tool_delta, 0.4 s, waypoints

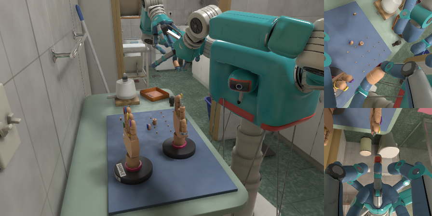R 26 142 834, 30 71 -64, 85 -50 -16, 41, tips 0 -28 123, 27 0 123, 0 27 123, -27 0 123. L 47 186 789, -31 66 68, -29 -75 60, 20, tips 0 15 123, 84 0 118, 0 -19 124, -83 0 118. Base. Camera 526, -1 41 91, 100 1 0

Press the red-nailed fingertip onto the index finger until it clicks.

R498501530502503499485t500505499i493500498m500493498r507500498 L500500500500500500485t500495498i500500500m500510496r500500500 B500500500
